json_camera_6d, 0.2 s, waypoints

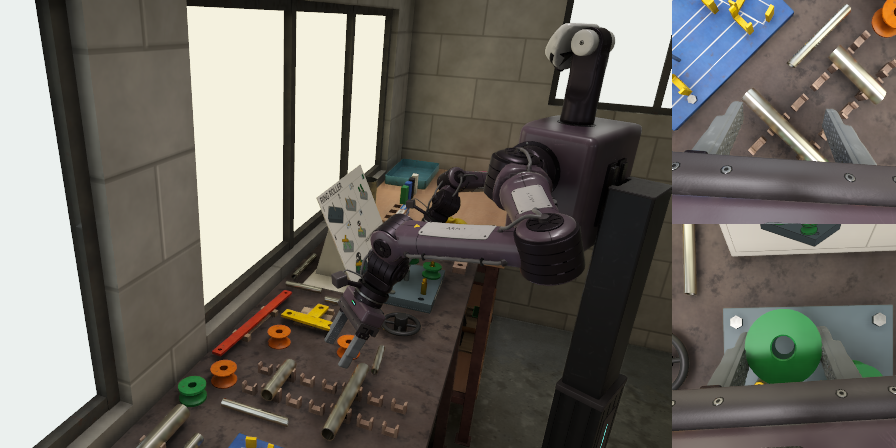R 230 98 1640, -46 77 44, 29 -34 89, 59. L 4 258 1078, -48 86 17, -33 -36 87, 76. Base. Camera 822, 4 -93 -37
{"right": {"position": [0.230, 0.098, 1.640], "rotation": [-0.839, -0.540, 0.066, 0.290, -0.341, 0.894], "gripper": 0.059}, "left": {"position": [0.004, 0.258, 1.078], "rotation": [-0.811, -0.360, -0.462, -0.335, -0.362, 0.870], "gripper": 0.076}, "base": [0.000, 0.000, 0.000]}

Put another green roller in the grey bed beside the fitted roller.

{"right": {"position": [0.231, 0.094, 1.667], "rotation": [-0.820, -0.559, 0.122, 0.355, -0.330, 0.875], "gripper": 0.049}, "left": {"position": [0.004, 0.258, 1.077], "rotation": [-0.811, -0.360, -0.462, -0.335, -0.363, 0.870], "gripper": 0.076}, "base": [0.000, 0.000, 0.000]}
